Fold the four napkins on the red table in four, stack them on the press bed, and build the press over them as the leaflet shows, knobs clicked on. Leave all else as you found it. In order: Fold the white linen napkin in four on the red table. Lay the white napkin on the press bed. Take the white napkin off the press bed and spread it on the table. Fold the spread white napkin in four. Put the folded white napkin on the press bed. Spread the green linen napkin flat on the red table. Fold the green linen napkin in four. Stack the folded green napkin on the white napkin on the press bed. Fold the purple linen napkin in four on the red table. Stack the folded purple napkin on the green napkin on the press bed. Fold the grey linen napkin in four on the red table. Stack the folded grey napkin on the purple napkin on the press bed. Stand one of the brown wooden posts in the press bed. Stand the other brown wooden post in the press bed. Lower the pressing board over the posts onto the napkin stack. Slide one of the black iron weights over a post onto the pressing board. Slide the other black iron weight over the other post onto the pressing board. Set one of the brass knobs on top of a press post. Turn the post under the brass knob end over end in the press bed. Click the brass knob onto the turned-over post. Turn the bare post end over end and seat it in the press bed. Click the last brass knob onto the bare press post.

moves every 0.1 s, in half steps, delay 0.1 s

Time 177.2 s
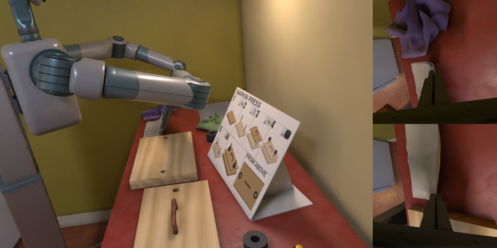C521 R457634578455589498588544483002e498572495 L454634635455589499589545504002e408539639

R529530498498504513500 L529530498500500513500
R525528500498504511500 L525528498500502513500
R521524499499504509500 L521522499501502510500
R515516499498504507500 L515516499501500508500
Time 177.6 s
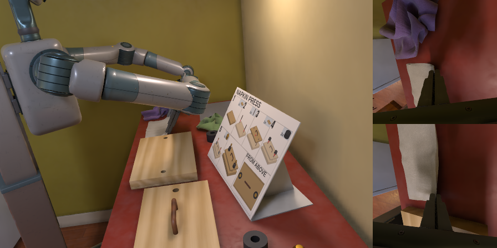C521 R462640578448586498584550480002e496575495 L459640635448585498585552504002e417547629

R508510499499502504500
L501502497
hold
hold
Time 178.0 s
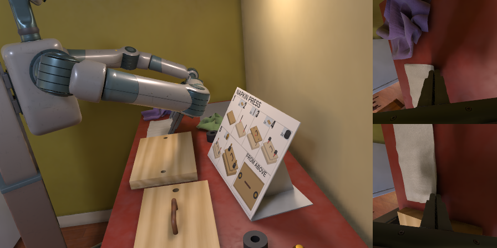C521 R463642578446584498583552479002e496576495 L461641635446584498584554504002e420549626

R499498498
hold
L497498499
hold
R499498498499500498510 L497498499500500500510
R500496500499502496507 L499496498500500500507
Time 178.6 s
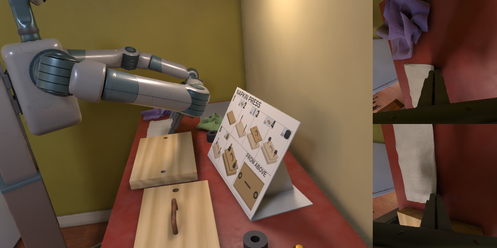C521 R463642578446584498583552479005e496576495 L461641635446584498584554504007e420549626

R502496499500502494500
R502494499500502494506 L501494497498500501506
R502494499500502494500
L499496498
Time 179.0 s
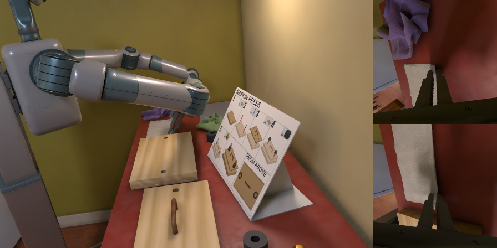C521 R464641578449586498584550478014e496575495 L461641635446584498584555504014e421550625

hold
hold
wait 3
L495496498
hold
